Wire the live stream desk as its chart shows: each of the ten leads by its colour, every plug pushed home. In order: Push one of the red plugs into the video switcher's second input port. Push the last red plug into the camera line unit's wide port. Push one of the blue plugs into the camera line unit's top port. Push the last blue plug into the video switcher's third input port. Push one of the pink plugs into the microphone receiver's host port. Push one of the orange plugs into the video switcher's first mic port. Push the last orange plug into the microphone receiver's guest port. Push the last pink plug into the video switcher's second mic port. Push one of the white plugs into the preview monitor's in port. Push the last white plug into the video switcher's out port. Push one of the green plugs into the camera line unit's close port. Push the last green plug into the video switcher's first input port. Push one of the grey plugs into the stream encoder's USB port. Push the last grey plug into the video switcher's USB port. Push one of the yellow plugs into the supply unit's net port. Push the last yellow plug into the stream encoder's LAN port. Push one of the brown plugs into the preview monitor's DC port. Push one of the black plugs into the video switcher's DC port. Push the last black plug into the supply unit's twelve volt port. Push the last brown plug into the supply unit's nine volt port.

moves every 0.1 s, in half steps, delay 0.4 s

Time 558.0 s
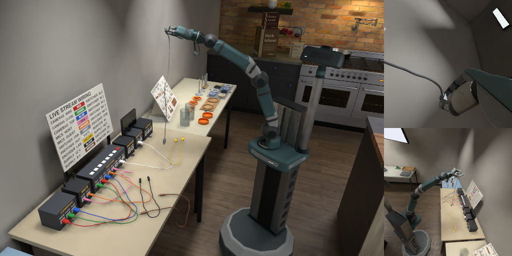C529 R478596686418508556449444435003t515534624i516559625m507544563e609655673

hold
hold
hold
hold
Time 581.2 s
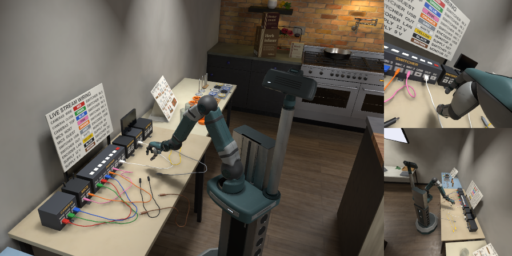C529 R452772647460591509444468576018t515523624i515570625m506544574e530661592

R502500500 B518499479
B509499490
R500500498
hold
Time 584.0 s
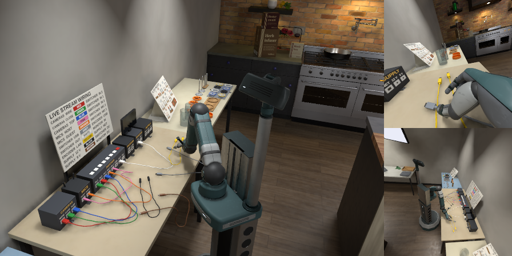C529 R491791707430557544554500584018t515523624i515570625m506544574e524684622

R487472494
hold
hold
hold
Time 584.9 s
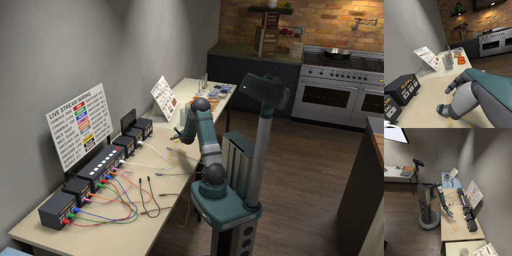C529 R486773704429557541550500587018t515523624i515570625m506544574e525672611

R498500498 B533499449
B531499452
B523499464
B512500482
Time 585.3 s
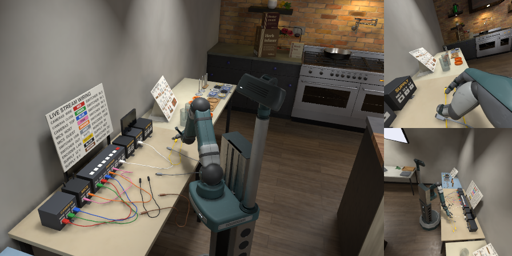C529 R490773706431556545555500583018t515523624i515570625m506544574e524672610

B503500490
R500498500 B499500485
B499500479
R498500500 B500500486
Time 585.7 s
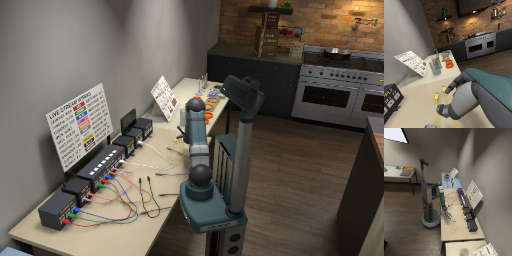C529 R497773709438557554565500576018t515523624i515570625m506544574e519672610

hold
hold
hold
R485518495500498500500
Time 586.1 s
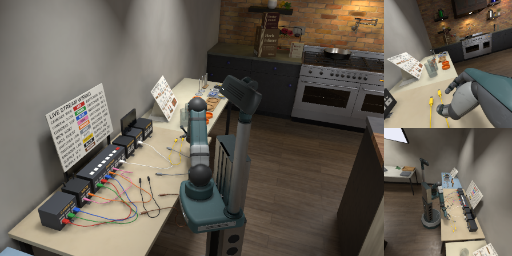C529 R504773710440556556568500573018t515523624i515570625m506544574e520672610

R468540490500494500500
R452564484500492500500
R446576482500490502500
R459564485502492502500
R478544492
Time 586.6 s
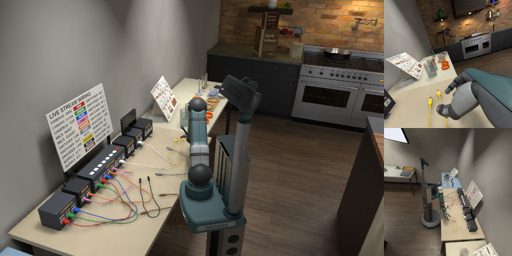C529 R503774710439556556568500573018t515523624i515570625m506544574e520673611

R491520496500498500500
hold
R498500500
hold
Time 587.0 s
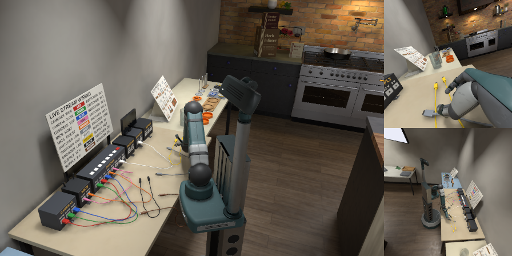C529 R493788707436556552563500578018t515523624i515570625m506544574e515682619

R496502503
R480514514502498502500
R463528529503496504500
R452542539503494504500
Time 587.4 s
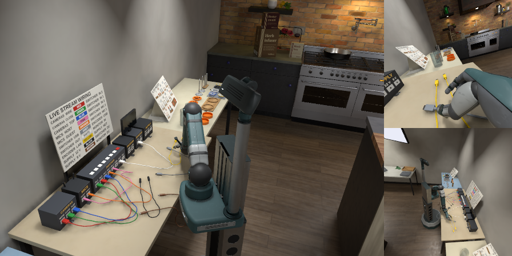C529 R492791706435556552563500578018t515523624i515570625m506544574e514683621

R452548537502494502500
R468540522502496502500
R487526508
R498512500
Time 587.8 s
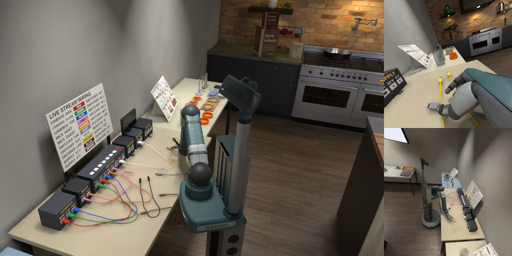C529 R486795711433554551561500579018t515523624i515570625m506544574e512688623

hold
hold
Ri499501500
Rt500505500i499495500
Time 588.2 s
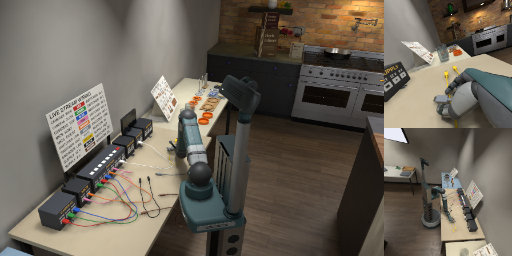C529 R480802715431553550559499581018t515523624i516570625m506544574e509697628

hold
hold
Rt500504500i500493499
Rt500504500i500493499
Ri500493499
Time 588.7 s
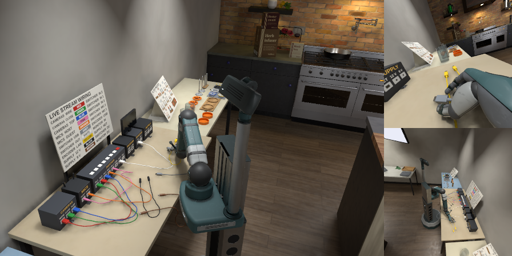C529 R480802715431553550559499581016t515525624i515569626m506544574e509698628

Rt500504500i500494500
Rt500504500i500494500
Rt500504500i501494500
Rt500504499i501492498
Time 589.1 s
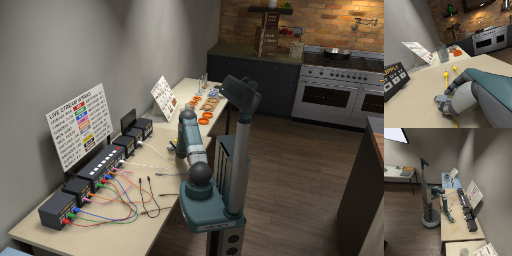C529 R480802715431553550559499581009t515530624i515564626m506544574e509698628

Rt501516495i503481494m500500498
Rt502526490i504472488m500500497
Rt503528488i505470486m500500497
Rm500500497
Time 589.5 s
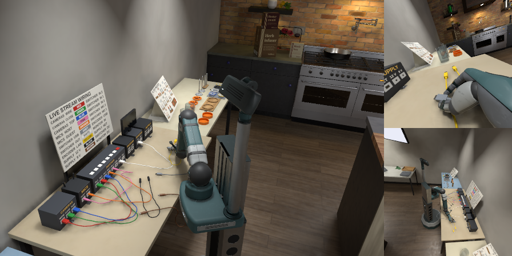C529 R481802715431553550559499581005t515532625i516562627m506544574e509698628

Rm500500497
Rm500500497
Rm500500497
R500502500
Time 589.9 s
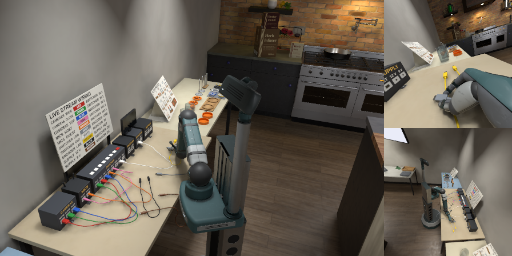C529 R480803715431553550559499581003t516534624i517559626m506544571e509698628

R500500500m500500497
R500488500
R500472500
R498450498m500500497
R493432493500498500500
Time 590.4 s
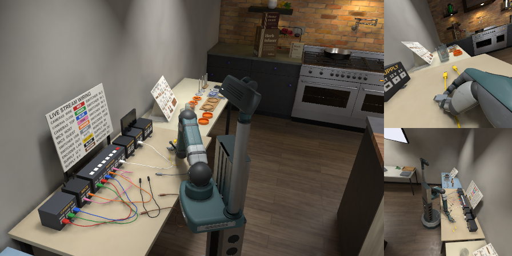C529 R480802715431553550559499581003t516534624i516559626m506544567e509698628

R477414486500496500500
R461404477500492500500
R443402466500488500500
R429408456500486500500
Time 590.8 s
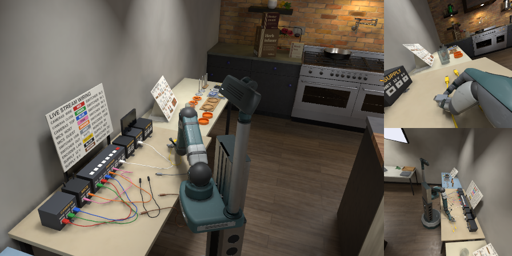C529 R480795715431553550559500581003t516534624i516559626m506544564e509693626

R417420450500484500500
R409436446498482500500
R402460443498480500500
R404484445500480500500
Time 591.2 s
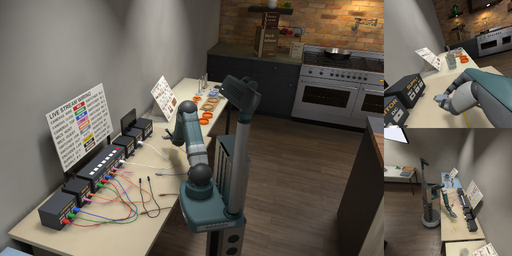C529 R471774709428553546553499585003t516534624i516559626m506544563e508678615

R424506455500484500500
R447518467500490500500
R472514483500494502500
R489506494
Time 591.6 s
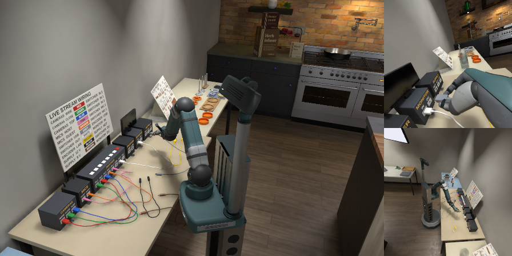C529 R452763697423553535541500591003t516534624i516559626m506544563e504669603

hold
hold
hold
hold
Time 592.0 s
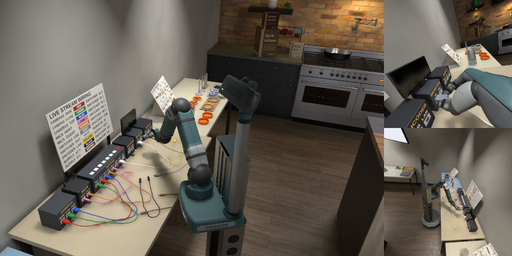C529 R442765691421553530535500594003t516534624i516559626m506544563e500670602

hold
B504500495
B514500481
B527499463
R496500501500500498500 B538498448
B544498442
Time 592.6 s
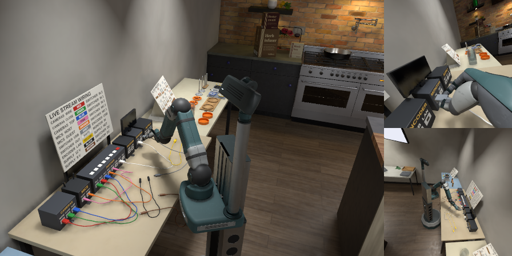C529 R442766691420552530535500594003t516534624i516559626m506544563e500670602

R502500502 B543498444
R502502500 B536498453
B524499468
R500500500 B510500488
